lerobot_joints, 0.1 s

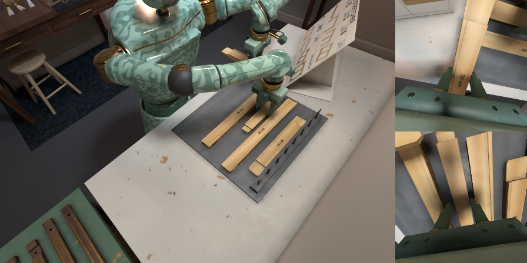R joints 121 -9 -99 55 -109 106 -61, 599 81 40, 0 -1 -100, 100 1 0, 43. L joints 123 51 -83 125 -116 123 33, 452 199 102, -1 0 -100, 1 -100 0, 40. Torso joints 130. Base. Camera 835 -448 688, -44 36 -82, 70 71 -7
{"right_j1.pos": 120.7, "right_j2.pos": -9.5, "right_j3.pos": -99.2, "right_j4.pos": 54.7, "right_j5.pos": -109.1, "right_j6.pos": 105.9, "right_j7.pos": -61.1, "right_grip.pos": 39, "left_j1.pos": 123.0, "left_j2.pos": 51.3, "left_j3.pos": -83.1, "left_j4.pos": 124.8, "left_j5.pos": -115.5, "left_j6.pos": 122.9, "left_j7.pos": 33.2, "left_grip.pos": 36, "t1.pos": 130.0, "forward.pos": 0.0, "left.pos": 0.0, "turn_left.pos": 0.0}

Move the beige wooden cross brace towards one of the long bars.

{"right_j1.pos": 119.6, "right_j2.pos": -9.4, "right_j3.pos": -99.4, "right_j4.pos": 54.9, "right_j5.pos": -109.5, "right_j6.pos": 104.8, "right_j7.pos": -60.4, "right_grip.pos": 39, "left_j1.pos": 123.0, "left_j2.pos": 51.3, "left_j3.pos": -83.1, "left_j4.pos": 124.8, "left_j5.pos": -115.5, "left_j6.pos": 122.9, "left_j7.pos": 33.2, "left_grip.pos": 27, "t1.pos": 130.0, "forward.pos": 0.1, "left.pos": 0.0, "turn_left.pos": 0.0}
